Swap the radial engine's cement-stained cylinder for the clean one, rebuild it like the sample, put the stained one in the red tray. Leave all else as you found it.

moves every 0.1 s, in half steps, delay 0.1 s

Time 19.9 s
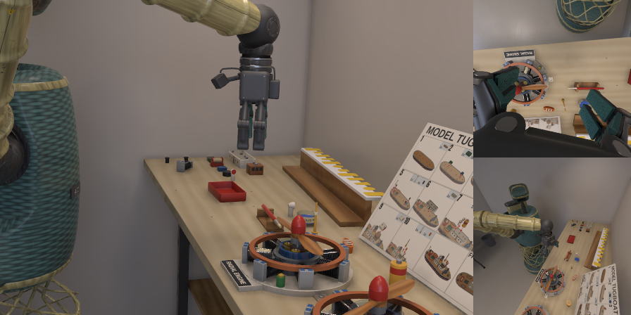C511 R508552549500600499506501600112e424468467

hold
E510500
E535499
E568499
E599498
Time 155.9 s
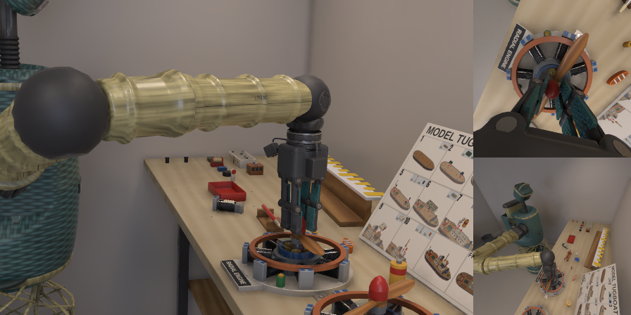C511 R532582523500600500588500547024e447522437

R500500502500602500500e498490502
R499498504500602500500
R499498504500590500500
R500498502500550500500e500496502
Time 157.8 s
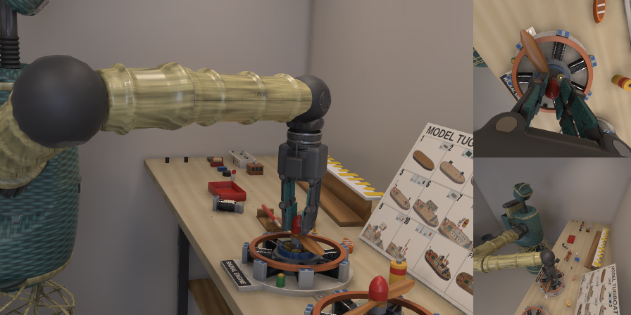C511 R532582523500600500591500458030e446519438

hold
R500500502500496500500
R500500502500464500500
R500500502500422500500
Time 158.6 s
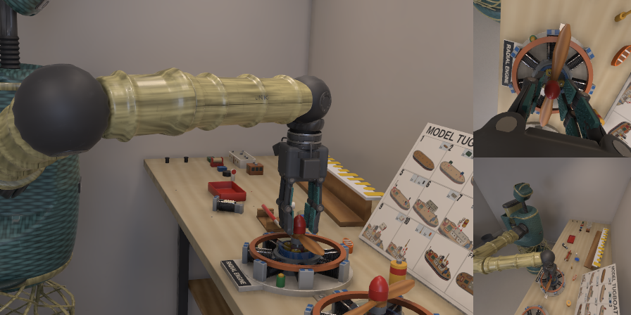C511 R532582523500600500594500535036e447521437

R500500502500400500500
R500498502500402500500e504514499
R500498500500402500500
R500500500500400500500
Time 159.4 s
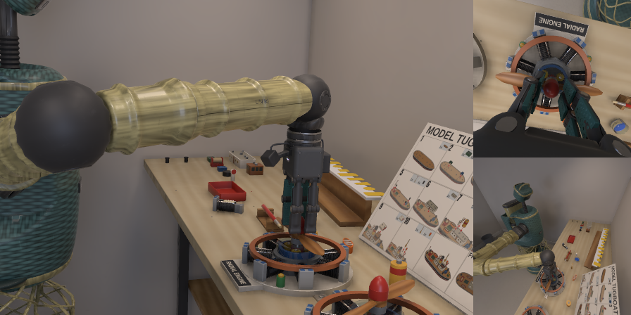C511 R532582523500600500470500595036e448527436

R500498502498402500500e504510499
R500498502498400498500
R500500500500414498500
R500500500500452500500
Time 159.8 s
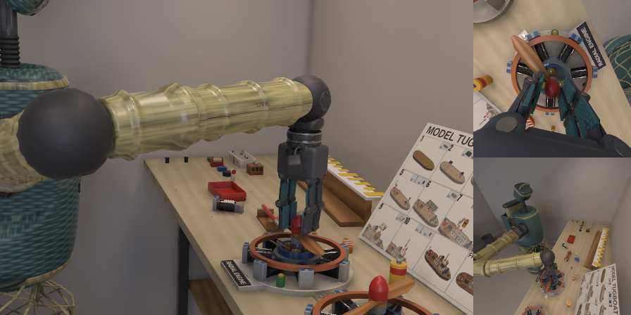C511 R532582523500600500413500549036e449529435

hold
hold
R498498502500500500486
hold
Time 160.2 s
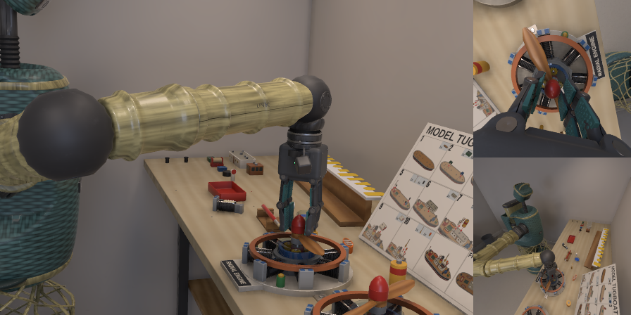C511 R532582523500600500407500537035e449529435

hold
hold
R500498502500512500500
R500500502500546500500
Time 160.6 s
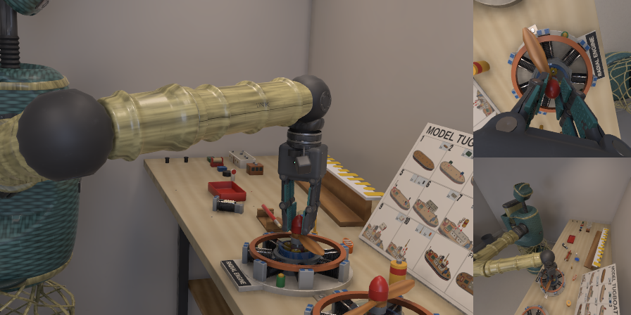C511 R532582523500600500407500537024e449529435

R500500502500574500500e498498500
R500500502500586500500
R500500502500588500500
R500500502500588500500e500494502
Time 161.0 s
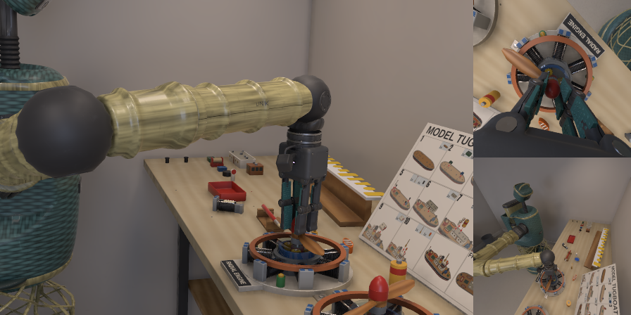C511 R532582523501600500442500581024e448528436

R500500502502588502500
R500500502502588502500
R500500502500578500500
R500500502500544500500e500500500
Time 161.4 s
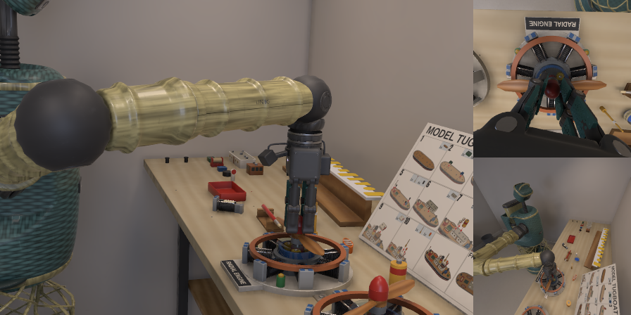C511 R532582523500600500504500600024e448526436

hold
hold
R500500502500512500500
R500500502500524500500
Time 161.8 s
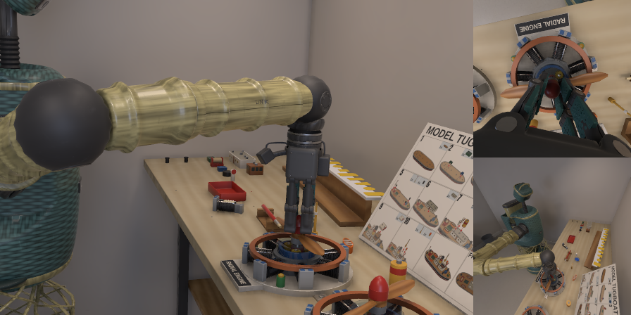C511 R532582523500600500518500598024e448526436

R500500502500528500500
R500500502500530500500
R500500502500530500500
R500500502500530500500
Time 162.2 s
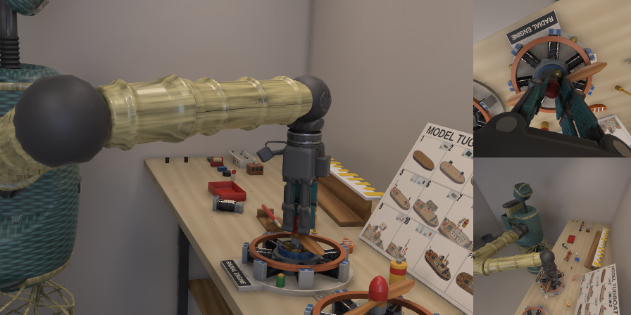C511 R532582523500600500539500592024e447525436

R500500502500530500500e500500500
R500500502500530500500
R500500502500530500500
R500498502500530500500
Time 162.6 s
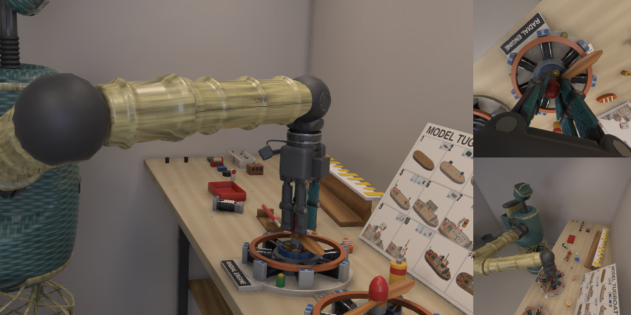C511 R532582523500600500559500581024e447524436

R500498502500522500500
R500498502500514500500
R500498502500510500500
R500498502500510500500
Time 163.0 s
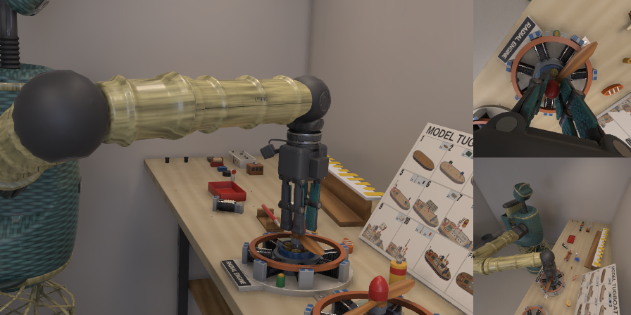C511 R532582523500600500571500571024e447523436

R500498502500512500500
R500498502500510500500e502504500
R500498502500510500500e504506501
R500498502500512500500
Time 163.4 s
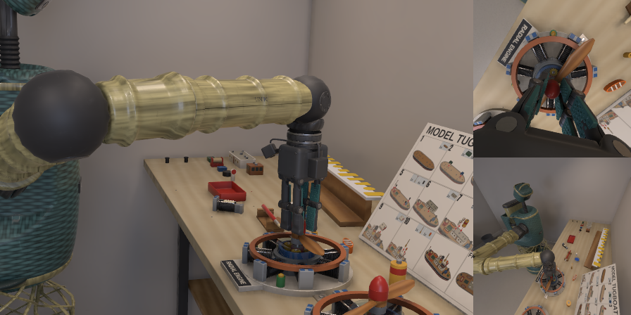C511 R532582523500600500576500565024e447523436

R500498502500498500500
hold
hold
hold
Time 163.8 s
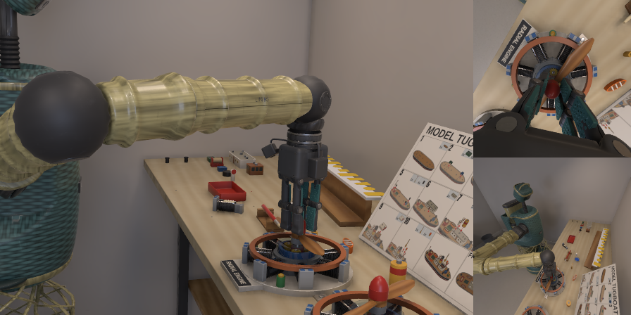C511 R532582523500600500576500565024e447524436

hold
R500498502500500500515
hold
hold
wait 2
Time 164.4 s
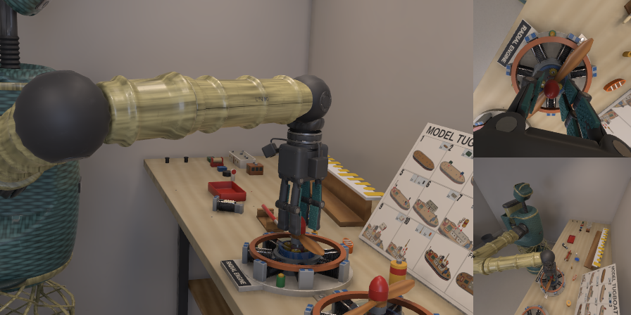C511 R532582523500600500576500565039e447523437

hold
R498484500
R498464502
R497442506500498500500
R496432514500496500500
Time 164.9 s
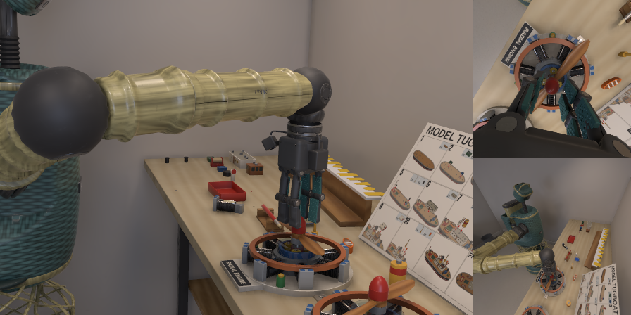C511 R532577523500600500576500565039e447522437

R485450538500492500500
R472476567500488500500e519472525
R463494594498484500500e530468534
R456498611500480500500e536458545
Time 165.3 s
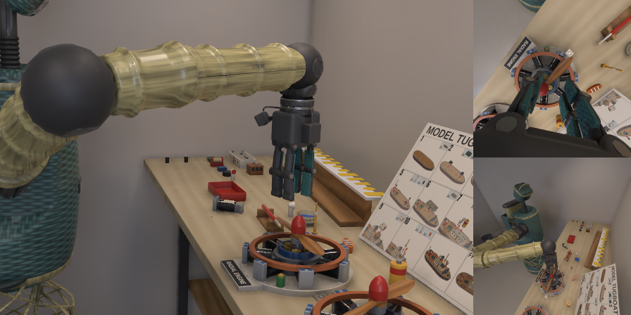C511 R527568534500600500571500571039e448516440

R453498617500478500500e537452550
R451498616500476500500e540450558
R451500616502476500500e542452562
R451500618502478500500e543454569
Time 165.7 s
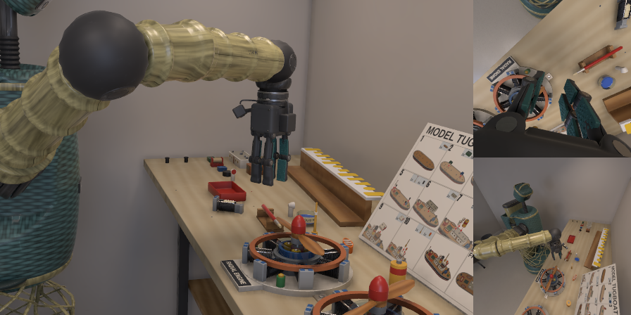C511 R517568559501600499558501582039e457505452

R451500618502478500500e544454577
R453500619502478500500e545456581
R453498619502478500500e544458587
R451502616502478502500e544462591
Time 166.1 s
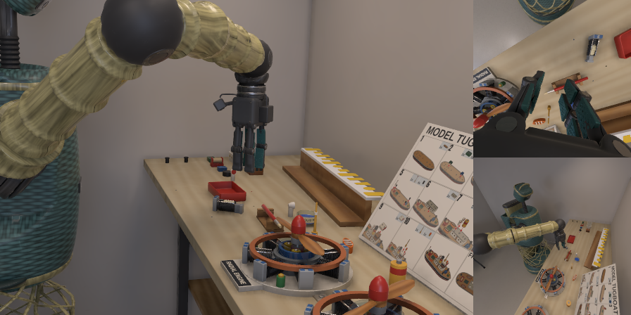C511 R506568584501600499543500590039e467494469

R454514615502478500500e543470595
R456532609502478500500e545480595
R465562588502482500500e547498583
R475582563502488500500e547514567
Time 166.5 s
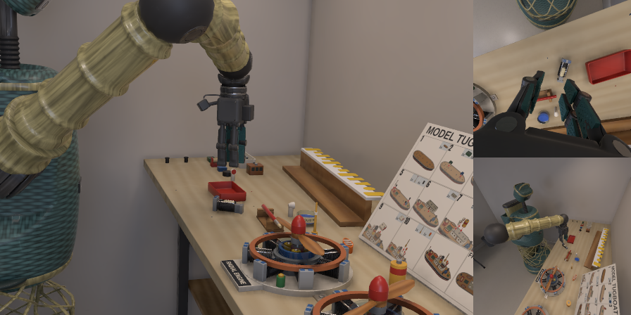C511 R496573608501600499528501596039e476487491

R487572535
R496548512502498500500
R500524502
hold
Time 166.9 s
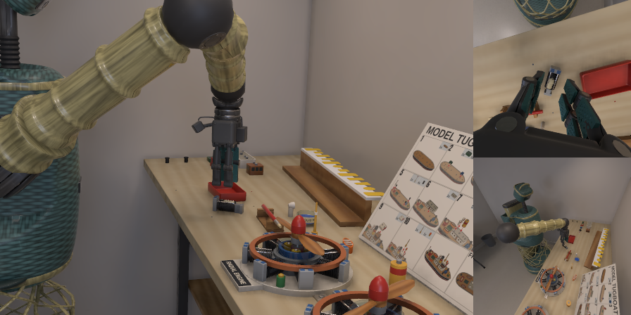C511 R494587615500600499524501597039e484489501

R500500500
hold
hold
R500516500
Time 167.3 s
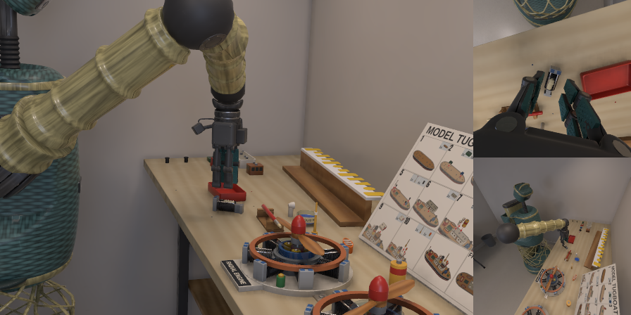C511 R494587615501600500524500597039e484489501

R500534502500500502500e516518504
R502552502500502502500e521524509
R502562500e520522513
R500554500e518518513
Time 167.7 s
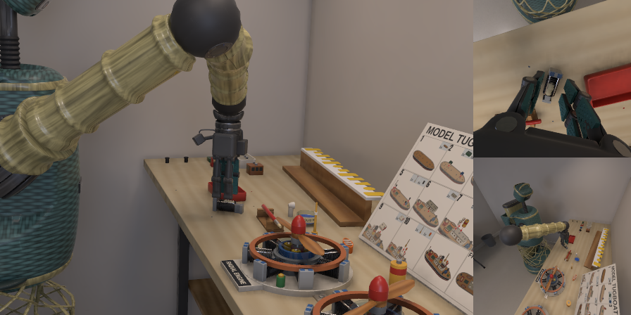C511 R494596615499600500524500597039e487493503

R498540500e515516508
R500522500
hold
hold
